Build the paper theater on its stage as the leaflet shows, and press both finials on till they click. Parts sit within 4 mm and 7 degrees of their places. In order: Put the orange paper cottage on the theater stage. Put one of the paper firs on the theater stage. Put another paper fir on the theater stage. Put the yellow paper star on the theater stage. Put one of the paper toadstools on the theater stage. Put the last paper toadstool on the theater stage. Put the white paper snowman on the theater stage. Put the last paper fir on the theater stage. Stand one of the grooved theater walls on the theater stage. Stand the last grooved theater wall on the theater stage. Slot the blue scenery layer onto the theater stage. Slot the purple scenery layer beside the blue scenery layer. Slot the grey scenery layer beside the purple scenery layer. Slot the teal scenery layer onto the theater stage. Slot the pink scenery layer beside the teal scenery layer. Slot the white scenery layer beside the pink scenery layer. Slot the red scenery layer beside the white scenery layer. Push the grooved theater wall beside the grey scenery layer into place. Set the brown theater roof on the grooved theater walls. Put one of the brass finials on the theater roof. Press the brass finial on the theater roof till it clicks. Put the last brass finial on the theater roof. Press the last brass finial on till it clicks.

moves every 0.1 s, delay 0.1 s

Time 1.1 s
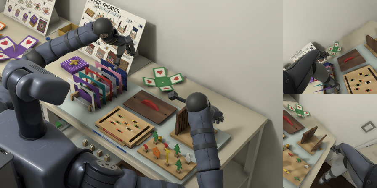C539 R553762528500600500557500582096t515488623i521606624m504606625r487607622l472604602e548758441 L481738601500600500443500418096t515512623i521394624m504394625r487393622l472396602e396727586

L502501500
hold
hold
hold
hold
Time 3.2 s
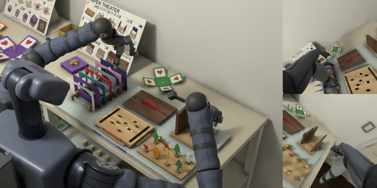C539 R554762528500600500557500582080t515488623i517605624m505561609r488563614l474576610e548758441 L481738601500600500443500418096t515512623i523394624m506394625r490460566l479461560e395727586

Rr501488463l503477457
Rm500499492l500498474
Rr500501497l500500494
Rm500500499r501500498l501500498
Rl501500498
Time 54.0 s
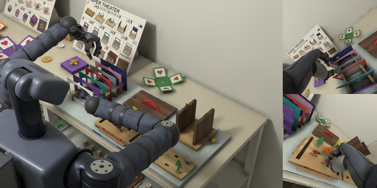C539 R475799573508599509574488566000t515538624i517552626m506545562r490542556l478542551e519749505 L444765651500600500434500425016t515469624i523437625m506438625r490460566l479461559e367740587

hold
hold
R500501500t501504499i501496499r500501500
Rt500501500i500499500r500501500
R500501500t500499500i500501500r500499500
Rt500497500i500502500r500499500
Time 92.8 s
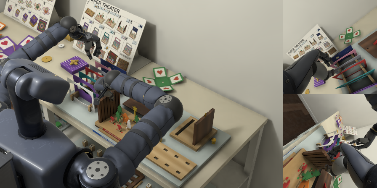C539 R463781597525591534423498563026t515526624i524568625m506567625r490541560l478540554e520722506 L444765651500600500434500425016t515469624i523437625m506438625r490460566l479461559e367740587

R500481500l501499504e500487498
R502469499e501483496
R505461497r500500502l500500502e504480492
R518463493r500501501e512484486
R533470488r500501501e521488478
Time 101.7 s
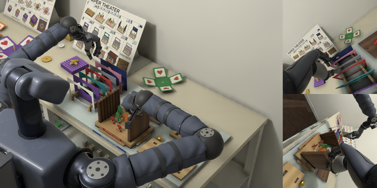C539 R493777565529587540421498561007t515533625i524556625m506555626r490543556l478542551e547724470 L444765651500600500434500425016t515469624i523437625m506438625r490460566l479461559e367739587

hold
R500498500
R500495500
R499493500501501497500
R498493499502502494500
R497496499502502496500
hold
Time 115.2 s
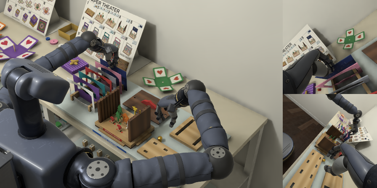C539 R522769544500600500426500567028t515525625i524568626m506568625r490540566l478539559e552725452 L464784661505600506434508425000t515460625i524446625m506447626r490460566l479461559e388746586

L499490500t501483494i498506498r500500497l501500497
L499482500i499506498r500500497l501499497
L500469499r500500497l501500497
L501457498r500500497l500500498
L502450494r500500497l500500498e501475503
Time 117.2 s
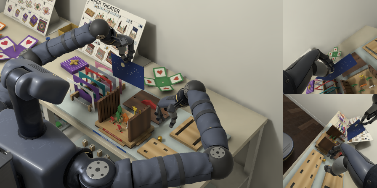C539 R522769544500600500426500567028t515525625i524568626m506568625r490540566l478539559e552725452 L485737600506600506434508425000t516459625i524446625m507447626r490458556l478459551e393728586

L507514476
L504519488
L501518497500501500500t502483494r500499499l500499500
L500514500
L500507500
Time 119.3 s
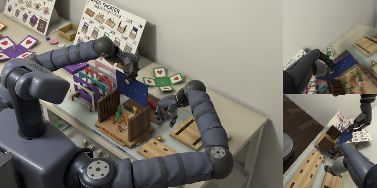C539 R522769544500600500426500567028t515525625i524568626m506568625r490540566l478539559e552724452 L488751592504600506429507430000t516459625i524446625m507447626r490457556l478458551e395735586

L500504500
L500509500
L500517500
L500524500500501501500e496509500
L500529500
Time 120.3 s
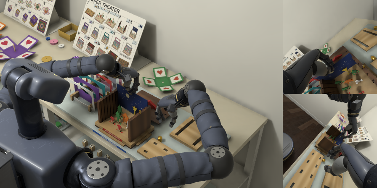C539 R522769544500600500426500567028t515525625i524568626m506568625r490540566l478539559e552724452 L488773592503600506429506430000t516458625i524446625m507447626r490457556l478458551e391747585

L500514500
L500508500
hold
hold
hold
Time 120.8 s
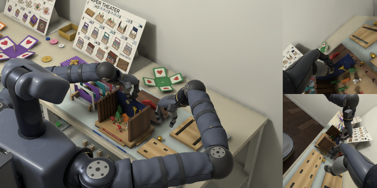C539 R522769544500600500426500567028t515525625i524568626m506568625r490540566l478539559e552724452 L488778592503600506429506430000t516458625i524446625m507447626r490457556l478458551e390749585

L499500499t501492497i499503499m499505498
Lt499500500i500501500m500501500
L499500499t500502500i500499500m500499500
Lt500503500i500497500m500497500
Lt500503499i500496499m500496499
Lt500503500i500496500
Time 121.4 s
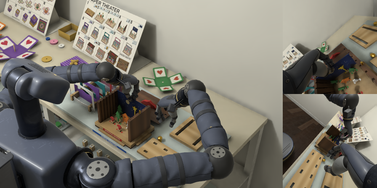C539 R522769544500600500426500567028t515525625i524568626m506568625r490540566l478539559e552724452 L488778591503600506429506430001t516461625i524444626m508445626r490457556l478458551e390749585

Lt500503500i500498500m500497500r500500501
L500499500i500501500r500501502l500500503
L500493500t499501500i500502500m499500500r500502506l501502505
L499485501r500501504l501503506
L496479503r500501506l500501503e498487503
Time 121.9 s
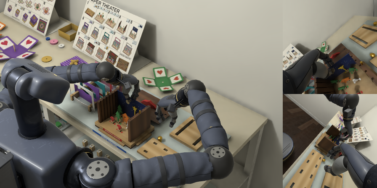C539 R522769544500600500426500567028t515525625i524568626m506568625r490540566l478539559e552724452 L488776591503600506429506430008t516464625i524442625m507441626r490459560l478459555e390748585

L490477506t500504500i500496500m500497500r500501505l500500502e493485504
L479480515500499500500m500496500r500502503l501501502
L468484523t500504500i500496500r500500502l501501503
L461489527500499499500r500500501l500500501
L458492529500498499500l500500501
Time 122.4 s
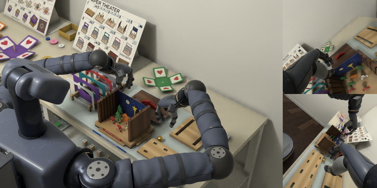C539 R522769544500600500426500567028t515525625i524568626m506568625r490540566l478539559e552724452 L477766599503600506429507430015t515468625i524438625m507438626r490460565l479461559e378743587

L458494529
L459496529500499500500e460496496
L460498529500498500500e462494495
L459501529
L459506528499498499500
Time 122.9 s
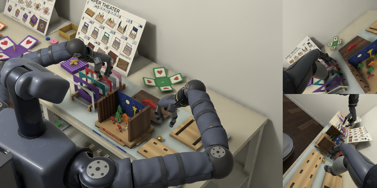C539 R522769544500600500426500567028t515525625i524568626m506568625r490540566l478539559e552724452 L457764613504600506432507427016t515469625i524438625m507438626r490460566l479461560e360741585

L460511528
L466520524500499500500
L473528519500499500500
L484533511
L493532505
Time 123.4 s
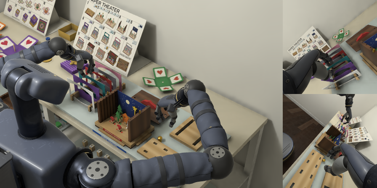C539 R522769544500600500426500567028t515525625i524568626m506568625r490540566l478539559e552725452 L437772627505600505433507426016t515469625i524438625m507438626r490460566l479461560e344743580

L498524501
L499515500
L500508499
hold
hold
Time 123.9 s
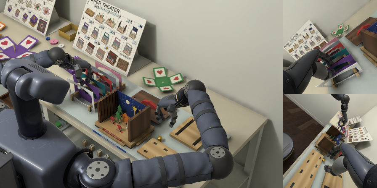C539 R522769544500600500426500567028t515525625i524568626m506568625r490540566l478539559e552725452 L435784628505600505433507426016t515469625i524438625m507438626r490460566l479461560e342747578

hold
L501502500
L501504500501499500500t500495500i500504500m500505500
Lt500494500i500505500m500506500
Lt500494500i500505500m500506499
L500500500t500495500i500505500m500507499
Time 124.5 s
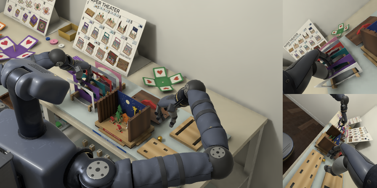C539 R522769544500600500426500567028t515525625i524568626m506568625r490540566l478539559e552725452 L435785628505600506434508425009t515465625i524441625m507442626r490460566l479461560e342747578

Lt500495500i500505500m500506500
Lt500495500i500505500
Lt500496499i499502500m499502499
Lt501491496i499503498m499504497r500500498l500500499
Lt501485494i498506497m499507495r500500497l501500497
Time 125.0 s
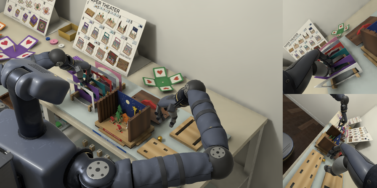C539 R522769544500600500426500567028t515525625i524568626m506568625r490540566l478539559e552725452 L435785628505600506434508425000t515461625i524446626m506447626r490460566l479461560e342747578

Lt501484494m499508496
Lm499508496r500500497l501499497
L500499500r500500497l501500497
Li499507497l500500498
L500498500r500500497l500500498
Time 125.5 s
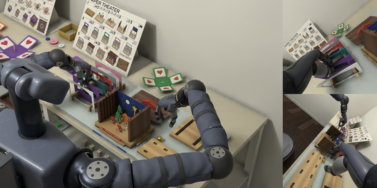C539 R522769544500600500426500567028t515525625i524568626m506568625r490540566l478539559e552725452 L435785628505600506434508425000t515459624i523447625m506447625r490460561l479461555e342747578

L500496500
L500490500i498506498m500509496r500499497l500499498
L500482500e501492502
L500468499e501487503
L501456498r499499499l500499499
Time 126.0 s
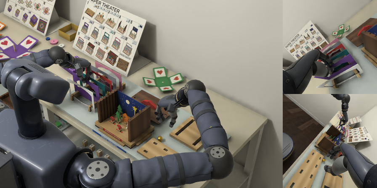C539 R522769544500600500426500567028t515525625i524568626m506568625r490540566l478539559e552724452 L435779628505600506434508425000t515459624i523447625m507447625r490459558l479460552e342744579

L505450496
L510450492
L516453487r500499499l500499499
L522457482
L529464477
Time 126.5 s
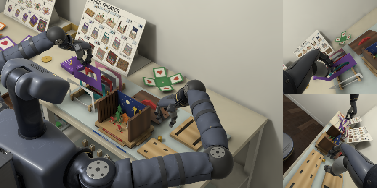C539 R522769544501600500426500567028t515525625i524568626m506568625r490540566l478539559e552724452 L439755625505600506434508425000t515459624i523447625m507448625r490458557l478459551e348738582

L533471473e534484510
L537478471e535484509
L539483469
L540488468
L540492467
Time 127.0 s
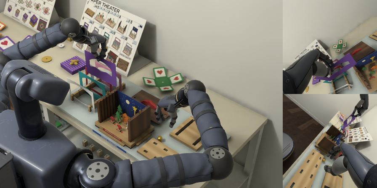C539 R522769544501600500426500567028t515525625i524568626m506568625r490540566l478539559e551725452 L460740608505600506434508425000t515459624i523447625m507448625r490458556l478458551e371730588

L540495467
L540497468
L537501471
L531505475
L520513483
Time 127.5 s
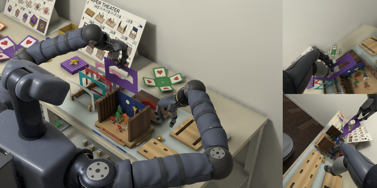C539 R522769544501600500426500567028t515525625i524568626m506568625r490540566l478539559e551725452 L480738593505600506434508425000t515459624i523447625m507448625r490458556l478458551e389727587

L509519492
L502518498e497507501
L500514500
L500508499
L500504499
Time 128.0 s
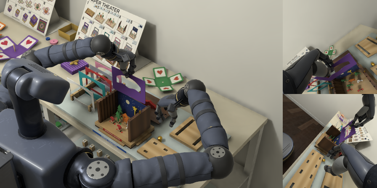C539 R522769544500600500426500567028t515525625i524568626m506568625r490540566l478539559e552724452 L485746588505600506434508425000t515459624i523447625m507448625r490458556l478458551e394730586

L500501500
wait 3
L500500500
hold
hold
L499502500500503500500
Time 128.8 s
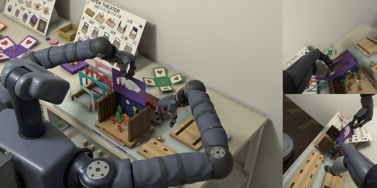C539 R522769544500600500426500567028t515525625i524568626m506568625r490540566l478539559e552724452 L485748588505600506434508425000t515459624i523447625m507448625r490458556l478458551e393731586

L499505500500505500500
L499508500500504500500
L500510500
L501509500
L501506500
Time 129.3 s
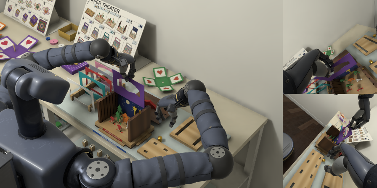C539 R522769544500600500426500567028t515525625i524568626m506568625r490540566l478539559e552724452 L485751588505600506430508429000t515459624i523447625m507448625r490458556l478458551e392734587

hold
Li499505498m498509495r500499500
hold
hold
L500503500
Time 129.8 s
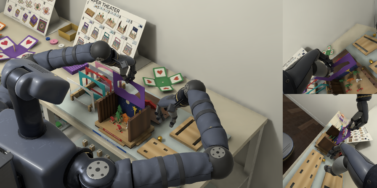C539 R522769544500600500426500567028t515525625i524568626m506568625r490540566l478539559e552724452 L485752588505600506430508429000t515459624i523447625m506448625r490457556l478458551e392734587

L500508500
L500516500500500501500
L499522500
L499526500
L500528500
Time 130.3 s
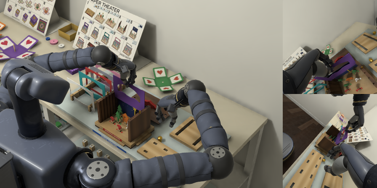C539 R522769544500600500426500567028t515525625i524568626m506568625r490540566l478539559e552724452 L485760588504600506430507429000t515459624i523447625m505448625r490457556l478458551e390739586

L500528499
L500527499
L500523500e496509499
L500518500e497507499
L499512500e498506499
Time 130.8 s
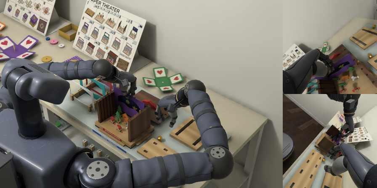C539 R522769544500600500426500567028t515525625i524568626m506568625r490540566l478539559e552724452 L485774588504600506430507429000t515459624i523447625m505448625r490457556l478458551e388745586

L499508499t500486494e497503500
L500503500
hold
hold
hold
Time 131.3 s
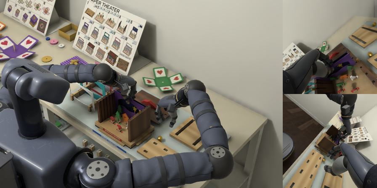C539 R522769544500600500426500567028t515525625i524568626m506568625r490540566l478539559e552724452 L485777588504600506430507429000t515460624i523447625m505448625r490457556l478458551e388746586

hold
L499500499t500493498i500503499m500504498
Lt500499500i500500501m500501500
L499500499t500502500i500498500m500499500
L499500499t500503500i500497500m500497500
Li500497499
hold
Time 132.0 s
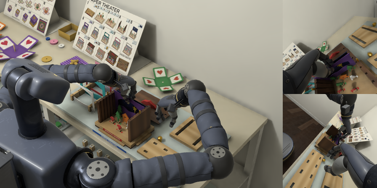C539 R522769544500600500426500567028t515525625i524568626m506568625r490540566l478539559e552724452 L485777588504600506430507429002t515462624i524444626m505445626r490457556l478458551e388746586

hold
hold
hold
L500492500
L499484501
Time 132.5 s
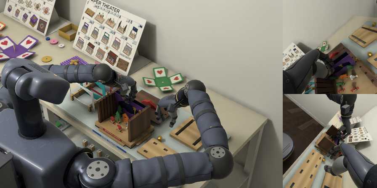C539 R522769544500600500426500567028t515525625i524568626m506568625r490540566l478539559e552724452 L485777588504600506430507429005t515463624i524443625m506444626r490457556l478458551e388746586

L495477508m500499500r500501502l500501501
L490475518t500504500i500497500m500495500r500502504l501502505
L484479530t500505500i500495500m500494500r500501503l500501503
L479485539500499500500m501495500r500501506l501501505
L476490544l500501504
